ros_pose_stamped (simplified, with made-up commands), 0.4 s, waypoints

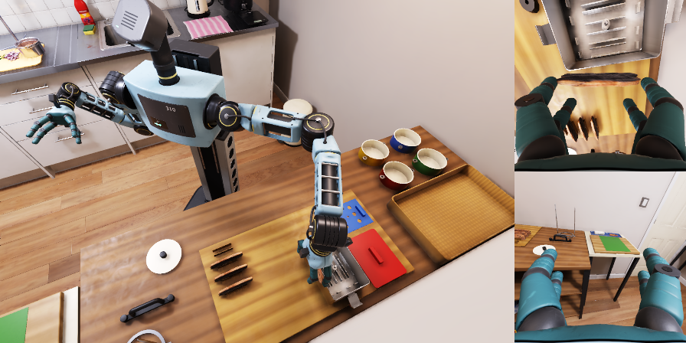R 306 -352 1091, 86 50 -14, 52 -83 19, 112, tips 19 -66 131, 19 66 131, -19 66 131, -19 -66 131. L 368 601 963, 0 -1 -100, 83 56 0, 111, tips 19 62 131, 19 -65 130, -19 -45 135, -19 44 135. Base. Camera 646 543 1706, -57 -22 -79, -36 93 -1
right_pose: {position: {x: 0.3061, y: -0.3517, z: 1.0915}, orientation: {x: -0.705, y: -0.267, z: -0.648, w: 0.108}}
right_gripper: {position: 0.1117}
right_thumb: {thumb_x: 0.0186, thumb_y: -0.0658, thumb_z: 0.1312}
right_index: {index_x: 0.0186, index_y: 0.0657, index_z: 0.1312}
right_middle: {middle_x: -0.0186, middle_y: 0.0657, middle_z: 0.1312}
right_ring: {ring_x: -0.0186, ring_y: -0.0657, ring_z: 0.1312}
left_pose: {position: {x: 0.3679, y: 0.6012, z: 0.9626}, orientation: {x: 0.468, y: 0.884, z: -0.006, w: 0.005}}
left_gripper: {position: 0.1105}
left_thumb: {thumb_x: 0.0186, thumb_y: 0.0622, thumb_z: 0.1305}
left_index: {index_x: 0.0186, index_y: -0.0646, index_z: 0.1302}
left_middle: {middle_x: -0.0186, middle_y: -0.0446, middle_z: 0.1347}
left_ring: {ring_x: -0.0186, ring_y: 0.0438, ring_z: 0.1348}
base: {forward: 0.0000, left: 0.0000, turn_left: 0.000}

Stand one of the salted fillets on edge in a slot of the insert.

right_pose: {position: {x: 0.3067, y: -0.3524, z: 1.0911}, orientation: {x: -0.705, y: -0.267, z: -0.648, w: 0.108}}
left_pose: {position: {x: 0.3676, y: 0.6368, z: 0.9545}, orientation: {x: 0.394, y: 0.919, z: 0.000, w: -0.002}}
left_gripper: {position: 0.0959}
left_thumb: {thumb_x: 0.0186, thumb_y: 0.0507, thumb_z: 0.1333}
left_index: {index_x: 0.0186, index_y: -0.0450, index_z: 0.1345}
left_middle: {middle_x: -0.0186, middle_y: -0.0443, middle_z: 0.1347}
left_ring: {ring_x: -0.0186, ring_y: 0.0441, ring_z: 0.1350}
base: {forward: 0.0002, left: -0.0005, turn_left: -0.001}
